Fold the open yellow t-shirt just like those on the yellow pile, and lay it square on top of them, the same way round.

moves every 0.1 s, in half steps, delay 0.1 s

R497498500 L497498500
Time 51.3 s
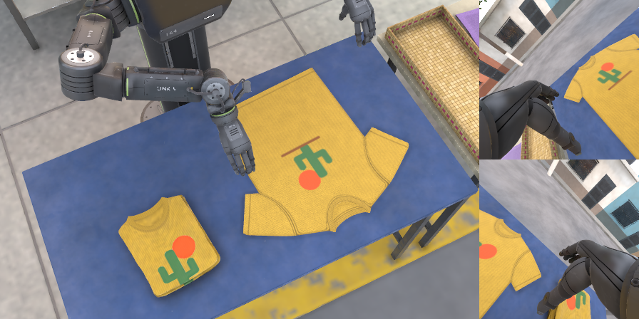C565 R494807401500600500545500411081t513490603i518589604m503590605r489590602l476588586e407753424 L568803489500600500455500589081t513510603i518411604m503410605r489410602l476412586e566786580

B500502497
B502506487
B504513474
B505520462
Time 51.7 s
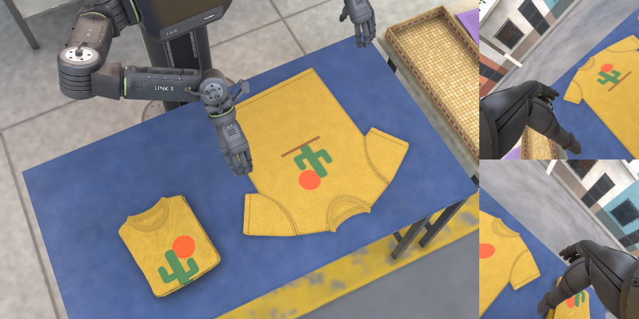C565 R492807400500600500543500410081t513490603i518589604m503590605r489590602l476588586e407753425 L568802487500600500457500590081t513510603i518411604m503410605r489410602l476412586e568786578

B507525451
L501500504 B509529441
B510533433
B511537428
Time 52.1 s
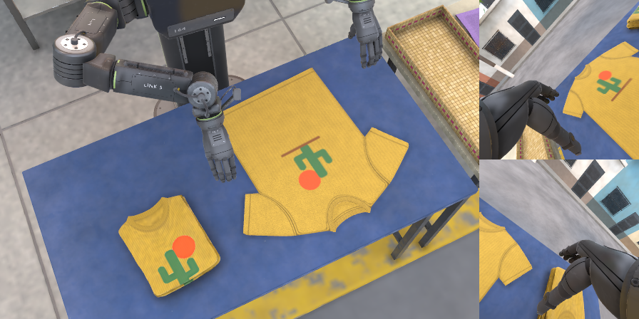C565 R482807396500600500529500404081t513490603i518589604m503590605r489590602l476588586e402753433 L571803470500600500471500596081t513510603i518411604m503410605r489410602l476412586e583786562

R497500503 B512538424
B513539423
B513538424
B512537427
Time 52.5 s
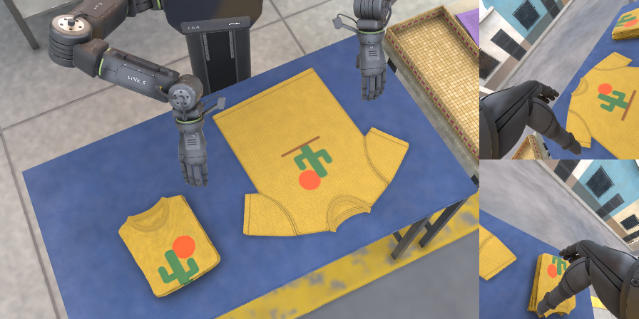C565 R467807393500600500506500400081t513490603i518589604m503590605r489590602l476588586e398753447 L571803445500600500494500600081t513510603i518411604m503410605r489410602l476412586e603786533

B510534432
B509530439
B508526448
R497498503 B506521459
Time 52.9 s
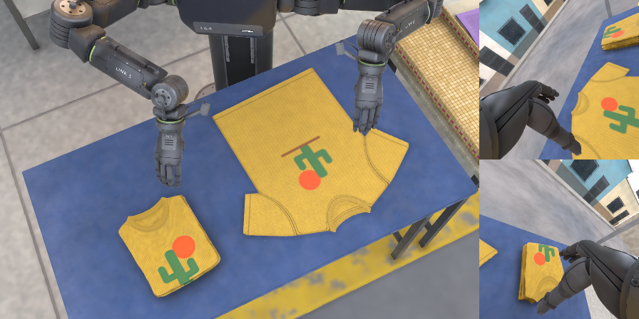C565 R454807393500600500487500401081t513490603i518589604m503590605r489590602l476588586e396753461 L566803424500600500513500599081t513510603i518411604m503410605r489410602l476412586e615786502

B504515471
B502508484
hold
hold
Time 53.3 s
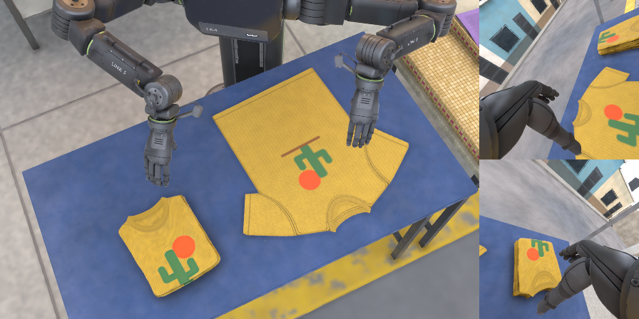C565 R449807394500600500479500402081t513490603i518589604m503590605r489590602l476588586e396753467 L563803416500600500521500598081t513510603i518411604m503410605r489410602l476412586e618786488

hold
hold
hold
R499496501 L499496501
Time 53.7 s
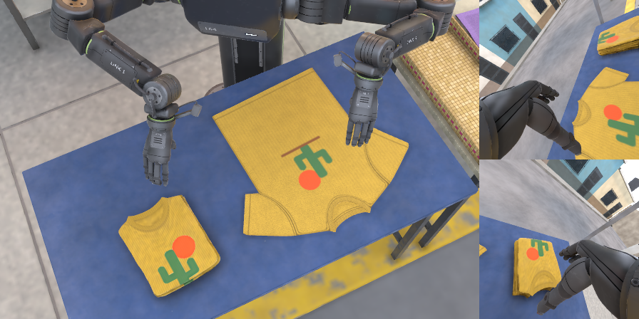C565 R449807394500600500479500402081t513490603i518589604m503590605r489590602l476588586e396753467 L562803416500600500521500598081t513510603i518411604m503410605r489410602l476412586e618786488

R497484503e500488500 L497484503e500486497
R497468503e500470500 L497468503e500470497
R497450503e501454499 L499450504e500454497
R499438504e501446499 L499436504e499444496
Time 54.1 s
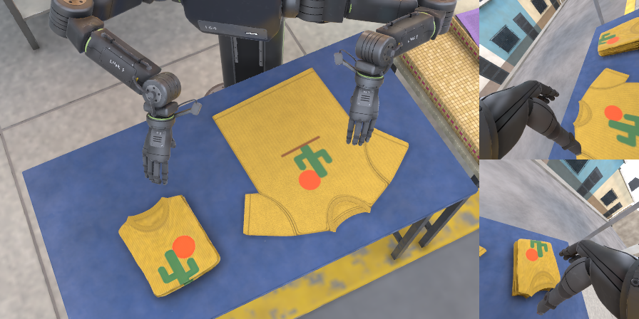C565 R449804394500600500479500402081t513490603i518589604m503590605r489590602l476588586e396751467 L562800416500600500521500598081t513510603i518411604m503410605r489410602l476412586e618784488

R500436503e500444500 L500434503e499442496
R500438503e501444499 L499438501e499442496
R497442503e501444499 L499442501e500442497
R497442503e501444499 L497442503e500442497
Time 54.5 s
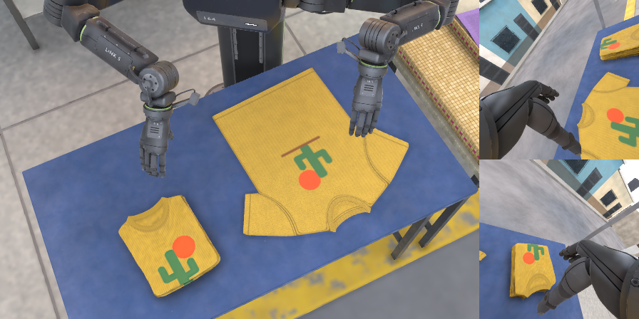C565 R449794394500600500479500402081t513490603i518589604m503590605r489590602l476588586e397741467 L563789416500600500521500598081t513510603i518411604m503410605r489410602l476412586e618775487

R497442503e500446500 L499442504e499444499
R497446503e501448499 L499444504e499446499
R497452503e501450499 L499452504e500448500
R499466501e501458496 L499466501e500456503
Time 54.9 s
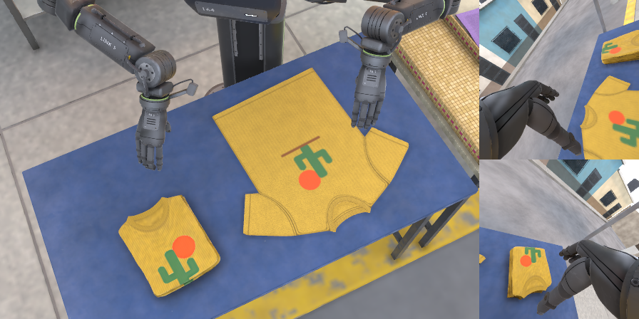C565 R449784394500600500479500402081t513490603i518589604m503590605r489590602l476588586e396732467 L563779416500600500521500598081t513510603i518411604m503410605r489410602l476412586e618766487

hold
hold
hold
R499498504
